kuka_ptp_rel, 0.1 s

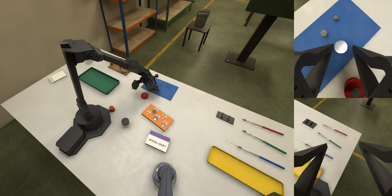R joints -43 -42 138 45 67 95, 301 -516 222, 69 25 -69, 45 -89 13, 66. L joints 24 12 121 41 22 118, 441 243 36, 34 -43 -84, -78 -63 0, 40. Camera -94 35 661, 54 28 -79, 47 -89 0

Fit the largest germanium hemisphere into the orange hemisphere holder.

L: PTP_REL {A1 -0.08, A2 0.71, A3 -0.35, A4 0.08, A5 -0.06, A6 -0.11}
L: GRIP(39.2)
